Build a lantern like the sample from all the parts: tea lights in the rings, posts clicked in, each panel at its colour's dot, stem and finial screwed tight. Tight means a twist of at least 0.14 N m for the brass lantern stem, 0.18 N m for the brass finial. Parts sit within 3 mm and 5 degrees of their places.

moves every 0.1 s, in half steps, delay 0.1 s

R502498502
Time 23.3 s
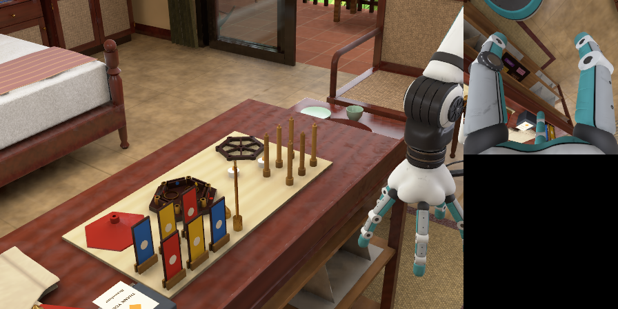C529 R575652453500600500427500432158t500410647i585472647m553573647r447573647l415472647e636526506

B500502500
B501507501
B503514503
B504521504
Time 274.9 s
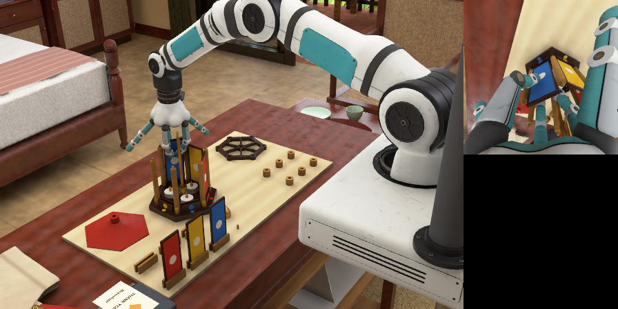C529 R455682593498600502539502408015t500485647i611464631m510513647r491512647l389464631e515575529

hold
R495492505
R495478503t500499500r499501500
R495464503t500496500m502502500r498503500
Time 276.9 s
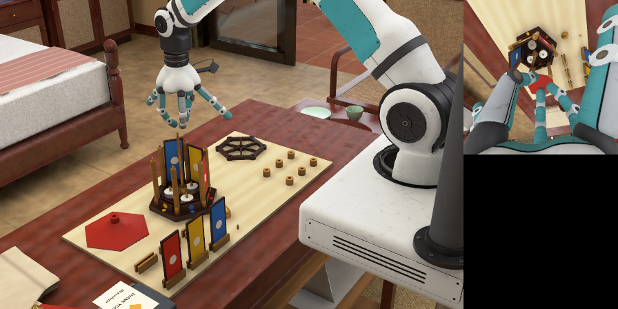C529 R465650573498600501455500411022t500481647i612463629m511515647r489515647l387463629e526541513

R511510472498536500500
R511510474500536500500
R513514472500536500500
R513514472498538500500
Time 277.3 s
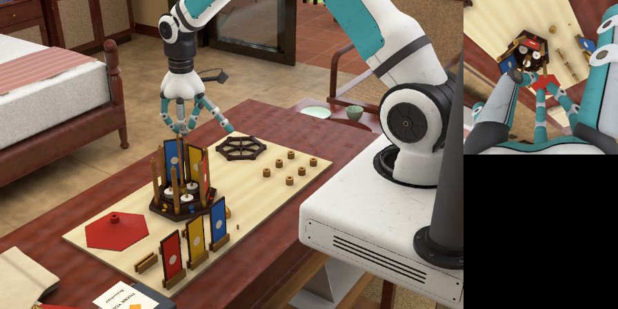C529 R468652566498600501432500427022t500481647i612463629m511515647r489515647l387463629e528537510

R513514472498538500500
R511514474498536500500
R513516472498536500500
R513516472498536500500
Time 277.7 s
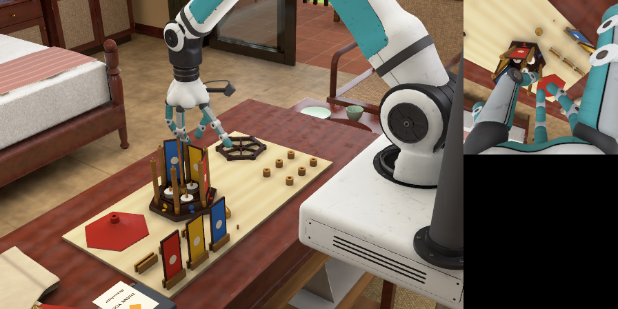C529 R472655559499600501414499449022t500481647i612463629m511515647r489515647l387463629e529534507

R511516474498536500500
R511518474500538500500
R513518472500538500500
R513518472498536500500
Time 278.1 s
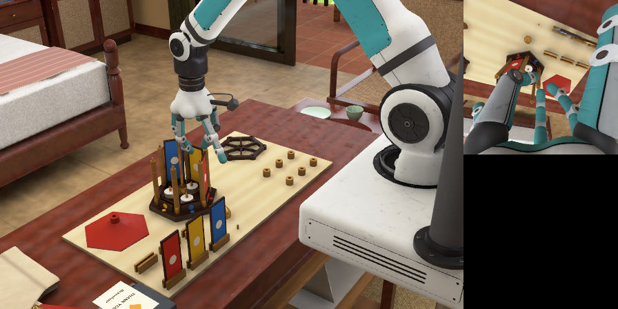C529 R475658552499600501403499476022t500481647i612463629m511515647r489515647l387463629e530531504

R513518472498536498500
R511518472498536498500
R511518472500536500500
R513518472500538500500
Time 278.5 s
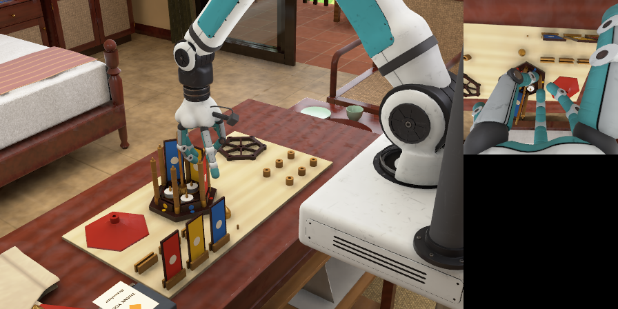C529 R478661545499600500400499504022t500481647i612463629m511515647r489515647l387463629e531530502

R513518472498538500500
R513520472498536500500
R513520472500536500500
R513518472500536500500
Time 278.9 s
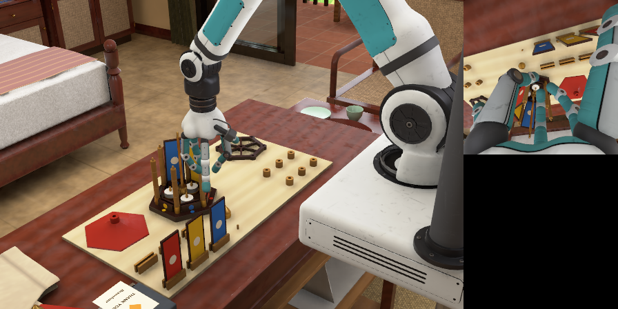C529 R482665538499600501407499536022t500481647i612463629m511515647r489515647l387463629e532528499

R513516474498536500500
R511516476498534500500
R508514479500528500500
R507510485500520500500
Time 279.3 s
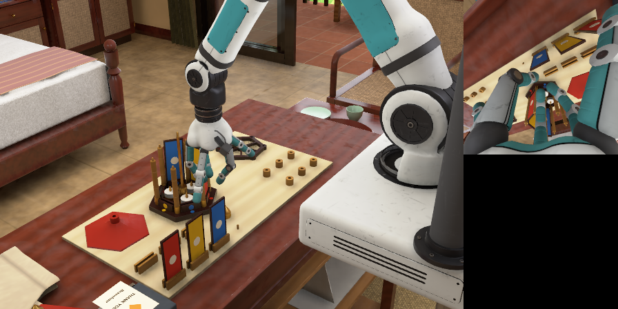C529 R485668532500600500417500556022t500481647i612463629m511515647r489515647l387463629e532527498

R503506492498514500500
R500506498
hold
hold
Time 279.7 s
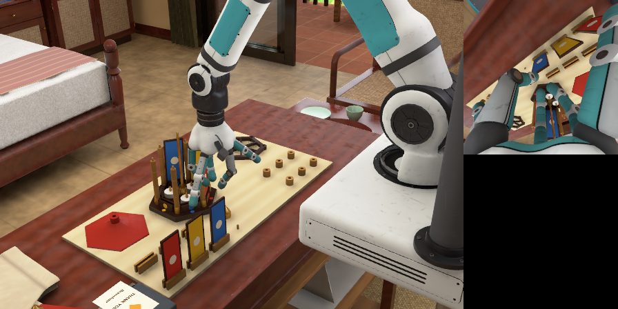C529 R486669530500600500422500563022t500481647i612463629m511515647r489515647l387463629e532527497

hold
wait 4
R502514502
R503526505500498500500
R501540504
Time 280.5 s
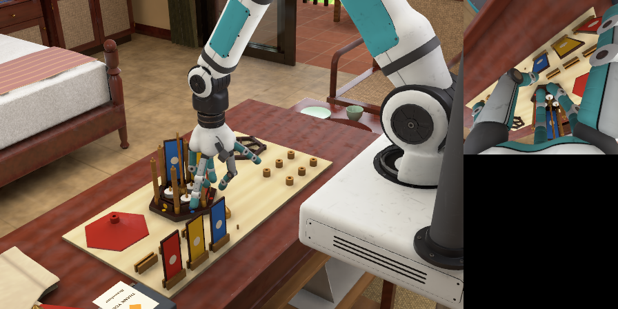C529 R486670530500600500422500563022t500481647i612463629m511515647r489515647l387463629e531527497

R499550504
R498554502
R498552502
R498540502
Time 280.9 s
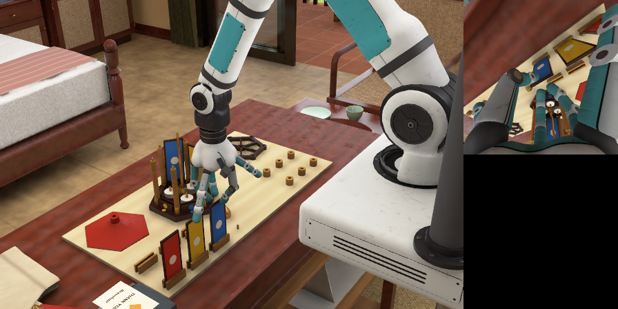C529 R486682530500600500422500562022t500481647i612463629m511515647r489515647l387463629e525534502

R497528504
R499516504
hold
hold
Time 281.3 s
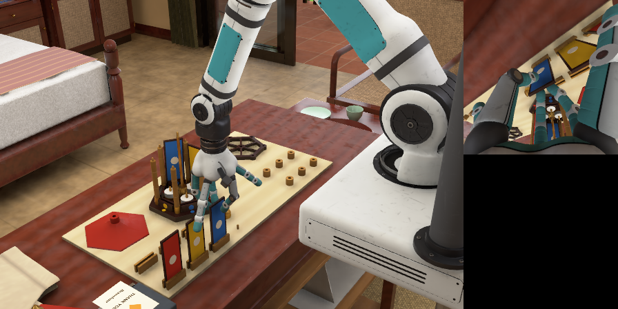C529 R486685531500600500422500562022t500481647i612463629m511515647r489515647l387463629e523536504

Rt500503500m498498500r501498500
Rt500506500m496495500r503496500
Rt500506500r503496500
Rt500506499m496495499r503496499
Rt500506499m496495499r503495499
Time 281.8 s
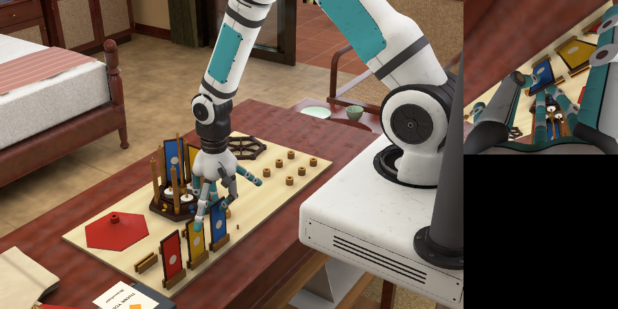C529 R486685531500600500422500562013t500486647i612463629m509512647r491513647l387463629e523536504

Rt500506500m496495500r503496500
Rt500505500m496495500r503496500
Rt500499500m499500499r504496500
R498504502t500504498i499500501m497496497r502498498l501501501
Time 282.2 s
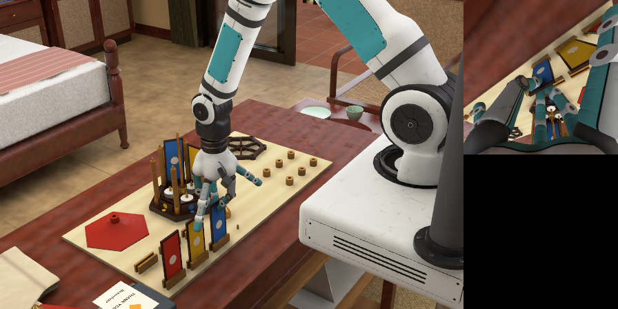C529 R486685531500600500422500562005t500491648i612463629m506508649r493509648l387463629e523536504

Ri497501503l504501503
Ri496501504l505502504
Ri497501502l505501504
Rt500503498
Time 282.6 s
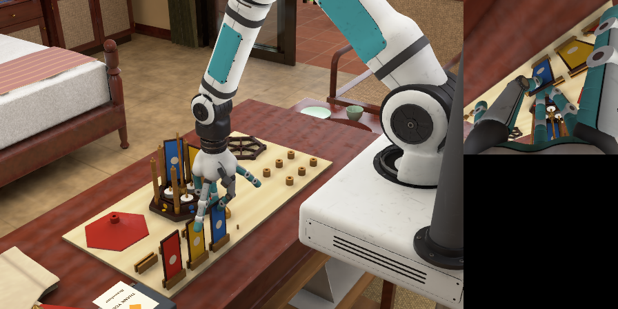C529 R486685530500600500422500562005t500491648i611464631m506508648r493509647l391464632e523536504

Rl502501502
hold
R497502504
R497490504
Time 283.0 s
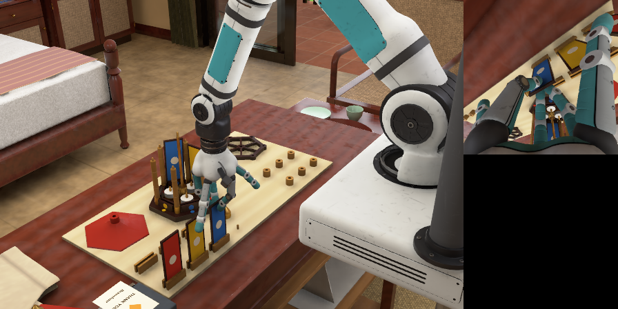C529 R486685530500600500422500562005t500491647i605466636m506508648r493509647l393465634e523536504

R498478502
R500470502
R497466506500502500500
R485462524500510500500
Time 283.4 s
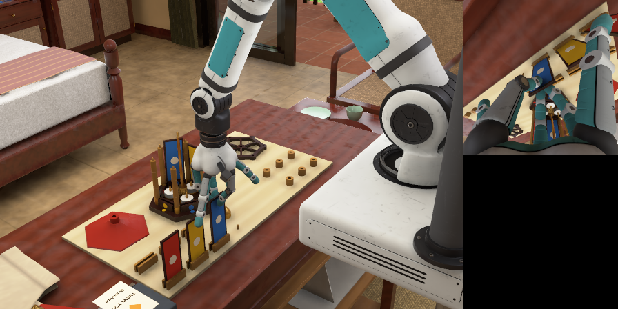C529 R486680530499600500422500562005t500491647i605466636m506508648r493509647l394466635e526533502

R474464544500520498500
R462478564498528500500
R456494573498534500500
R455504579500538500500
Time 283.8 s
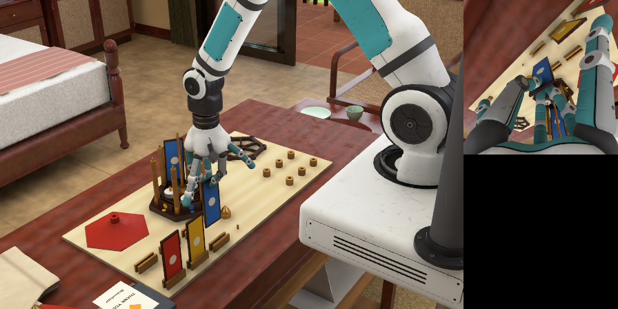C529 R481673539499600500431500572005t500491647i605466636m506508648r493509647l394466635e527532503

R453508579500538500500
R458510574500534502500
R462510562500528502500
R473506546500520500500
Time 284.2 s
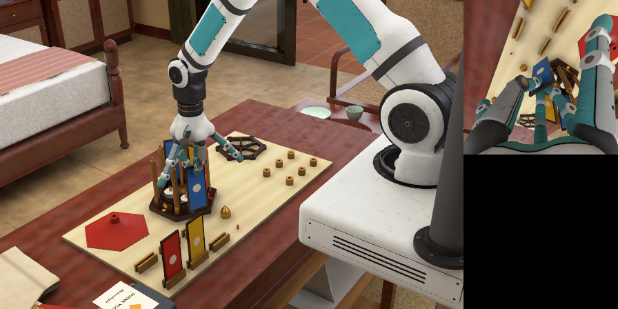C529 R472674555499600499453500588005t500491647i605466636m506508648r493509647l394466635e523541511

R482504529500514500500
R489504514
R495504505
R497502504502500500500
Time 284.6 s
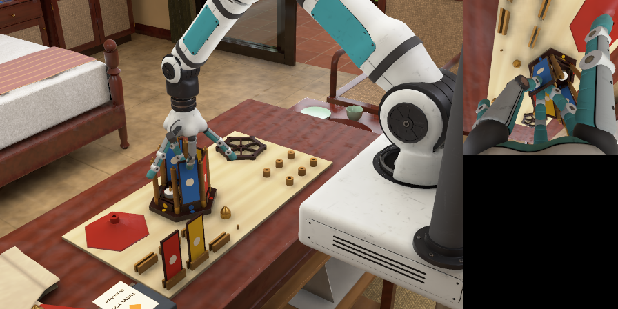C529 R468674562499600499464501593005t500491647i605466636m506508648r493509647l394466635e521546514

hold
hold
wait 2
R497504506
R497504508498502502500
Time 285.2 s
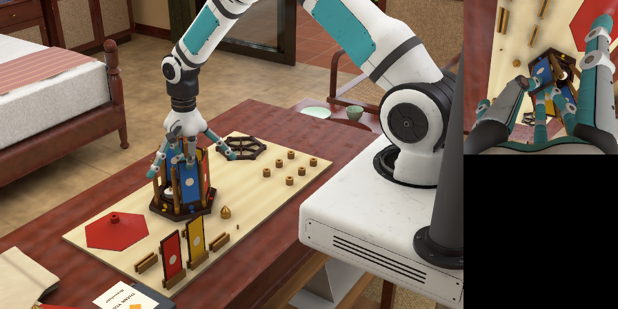C529 R468674562499600500464500593005t500491647i605466636m506508648r493509647l394466635e521545514

R498504512498504502500
R495504513498504502500
R493506515
R493508515
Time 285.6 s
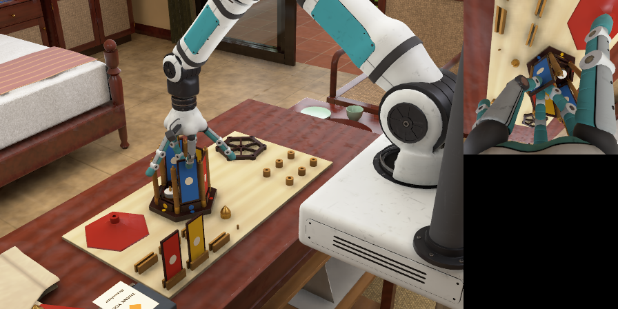C529 R467674564498600498466501594005t500491647i605466636m506508648r493509647l394466635e521547516

R496506511
hold
hold
hold
hold
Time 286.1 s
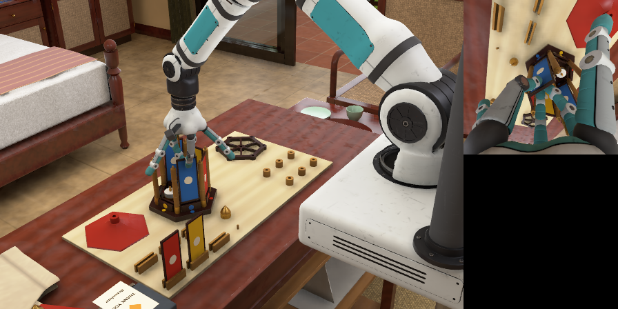C529 R467675565498600498466501594005t500491647i605466636m506508648r493509647l394466635e521548516

R497504504
R497506504500502500500
R497510504
R497514504
R497516504
R498514502
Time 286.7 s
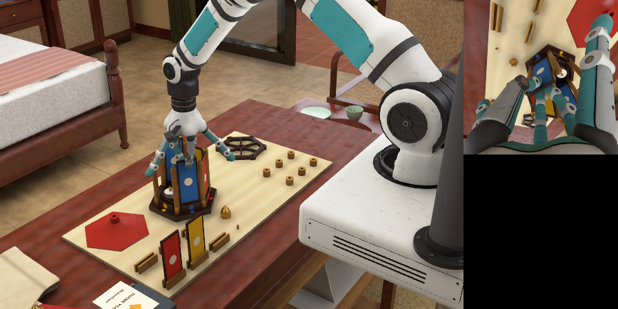C529 R467676565498600498467501594005t500491647i605466636m506508648r493509647l394466635e521548517

hold
hold
hold
R497510504
R497516504
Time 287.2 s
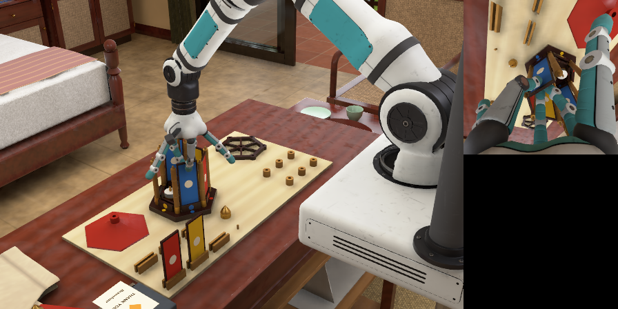C529 R467678565498600498467501594005t500491647i605466636m506508648r493509647l394466635e520549517

R497518504
R497516504t500502499i503499497m498496498l501500501
Rt500501500i501500499m499499500r501499500l501500500
R497506504t500499500i501500500m500501500r500501500l500500499
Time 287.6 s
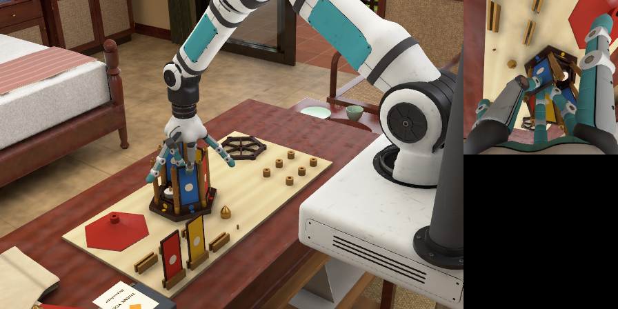C529 R467680565498600498467501594005t500491647i605466636m506508648r493509647l394466635e519551518

Rm500501500r499501500l499500499
Rt500499499m501501499
Rt500499500r499501500
Rt500497500m502503500r498503500
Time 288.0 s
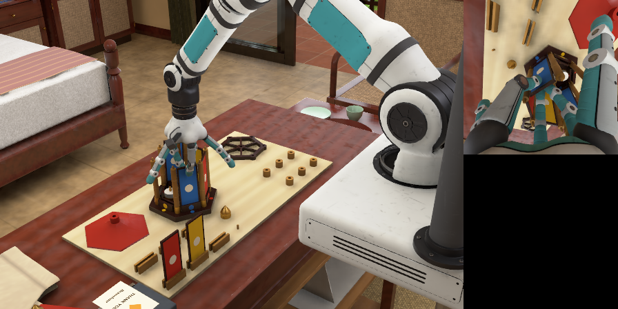C529 R467681565498600498467501594008t500489647i605466636m507509648r492510647l393466634e519551518

Rt500495500i502499498m503505500r498504500l498499499
Ri505498496m502503500r499503500l496499497
Ri506498495m501502499r500501499l496499497
Ri505498495m500500499l497499497
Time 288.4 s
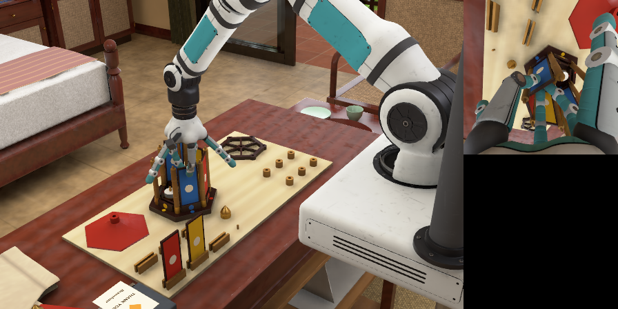C529 R467681565498600498467501594016t500484647i608465633m509513647r490513647l390465632e519551518

Ri503499497r501499500
Rt500500499
Rl499499499
Ri504499496
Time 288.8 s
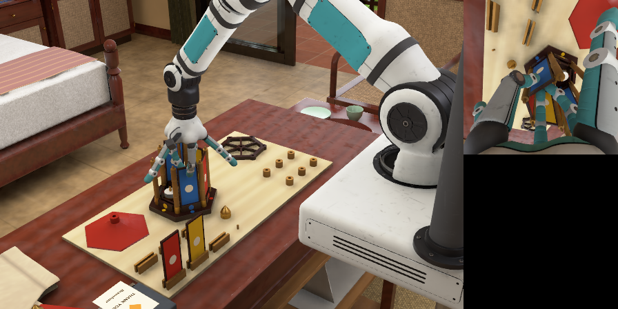C529 R467681565498600498467501594015t500484647i609464632m509513647r491513647l388464630e519551518

hold
R497502504
R497490504i503499498
R497478504t500498500m501502500r499502500
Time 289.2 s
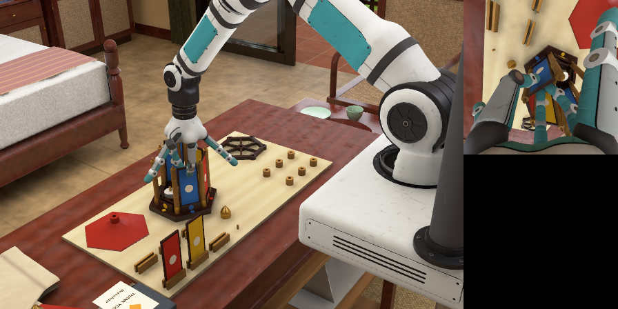C529 R467681565498600498467501594015t500484646i610464632m509513646r491512647l387463629e519551518

R498464502500498500500t500497500i503499497m502503500r498503500
R497454504500494498500
R497442508500484498500i501500499
R494438513500474500500
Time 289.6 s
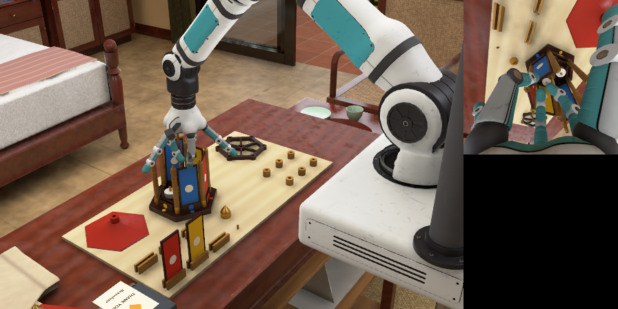C529 R467672565498600499465500594020t500482646i613463629m511515646r490514647l387463629e522546515

R493446515500468500500
R493460515500464500500
R491472515500462500500
R491478515500462500500
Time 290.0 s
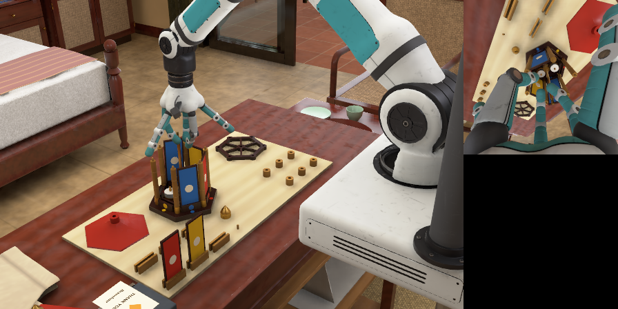C529 R466660567498600499444500583021t500481646i613464629m511515647r489515647l387463629e524542513

R491482515500462500500
R491484517500464500500
R493488515500464500500
R493492515500462500500
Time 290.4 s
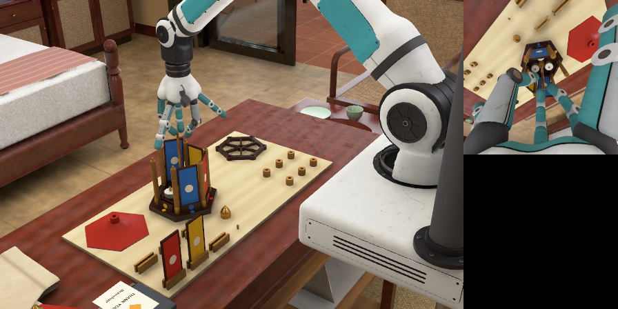C529 R465655570498600498421500561022t500481646i613464629m511515647r489515647l387463629e525542514

R493492515502462500500
R491494515502464500500
R491494517500464500500
R493496517500462500500
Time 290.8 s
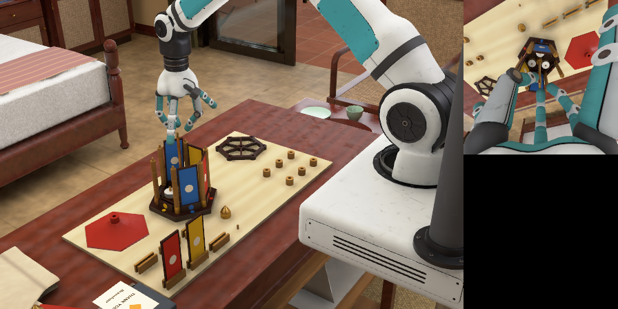C529 R464653573498600499408499539022t500481646i613464629m511515647r489515647l387463629e525542514

R493498515500462500500
R491498515500462500500
R493500515500464500500
R493500517502464500500
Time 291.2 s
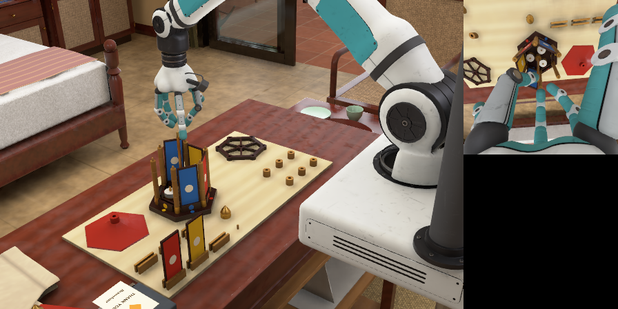C529 R463651576499600498400499507022t500481646i613464629m511515647r489515647l387463629e524544516

R493502515502464500500
R491502515500462500500
R491502517500462500500
R493502517500464500500
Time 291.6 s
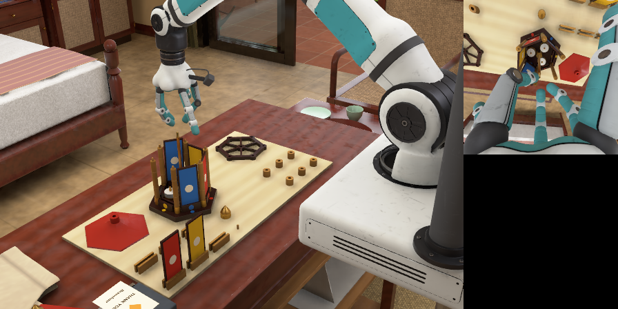C529 R462651578499600499402498482022t500481646i613464629m511515647r489515647l387463629e524546517

R493502515500464500500
R491504515502462500500
R491506517502462500500
R491506517500464500500
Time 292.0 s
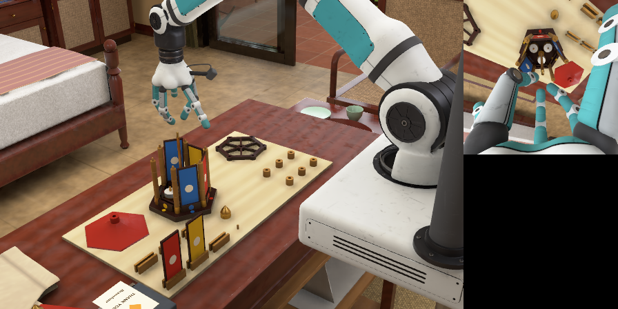C529 R461651581499600499411498455022t500481646i613464629m511515647r489515647l387463629e523548518

R491506515500464500500
R491506515500462500500
R493508515500462500500
R493508517500462500500
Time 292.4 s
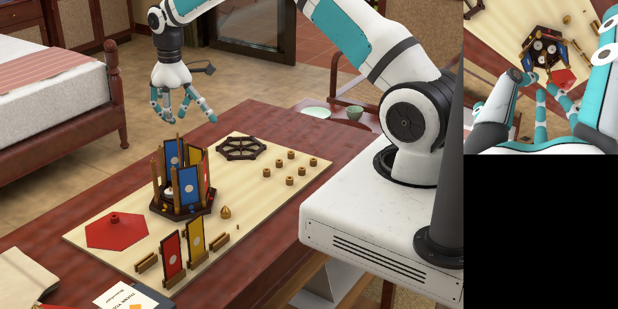C529 R460652583499600499427499431022t500481646i613464629m511515647r489515647l387463629e522550520

R491508517502462500500
R491508517502464500500
R491508515500464500500
R491508517500464500500
